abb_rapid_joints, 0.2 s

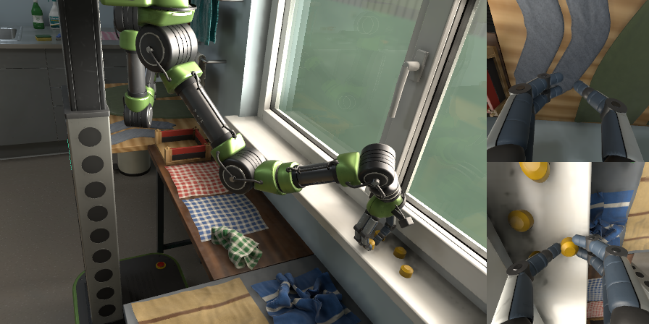R joints 54 38 81 30 -94 134, 479 -692 224, -4 0 -100, -100 0 4, 17, tips 0 -17 144, 12 15 145, -12 19 147. L joints 66 -4 128 -15 -87 -161, 209 582 153, 0 0 -100, 0 100 0, 16, tips 0 17 146, 12 -15 146, -12 -15 146. Torso joints 629. Base. Camera -176 -1207 822, 41 78 -48, 91 -41 10
T_ROB_R: MoveAbsJ [54.4,37.9,81.1,29.9,-94.2,134.3], vmax, fine, tool0;
T_ROB_R: g_MoveTo 17.1;
T_ROB_R: Set_thumb [0.0,-17.2,143.9];
T_ROB_R: Set_index [11.5,15.1,145.2];
T_ROB_R: Set_middle [-11.5,18.8,146.8];
T_ROB_L: MoveAbsJ [66.5,-3.7,128.0,-14.8,-86.8,-160.8], vmax, fine, tool0;
T_ROB_L: g_MoveTo 15.9;
T_ROB_L: Set_thumb [0.0,17.5,145.7];
T_ROB_L: Set_index [11.5,-15.5,146.5];
T_ROB_L: Set_middle [-11.5,-15.5,146.5];
Set_torso [628.9];
Set_base [0.0,0.0,0.0];

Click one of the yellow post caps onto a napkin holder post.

T_ROB_R: MoveAbsJ [53.6,37.2,89.2,30.7,-99.6,138.1], vmax, fine, tool0;
T_ROB_R: g_MoveTo 1.9;
T_ROB_R: Set_thumb [0.0,2.1,135.9];
T_ROB_R: Set_index [11.5,1.8,140.3];
T_ROB_R: Set_middle [-11.5,-2.8,138.5];
T_ROB_L: MoveAbsJ [67.0,-2.8,127.3,-14.8,-86.9,-160.9], vmax, fine, tool0;
T_ROB_L: g_MoveTo 15.7;
T_ROB_L: Set_thumb [0.0,17.0,145.0];
T_ROB_L: Set_index [11.5,-15.6,146.5];
T_ROB_L: Set_middle [-11.5,-15.6,146.5];
Set_base [0.1,-0.2,0.0];
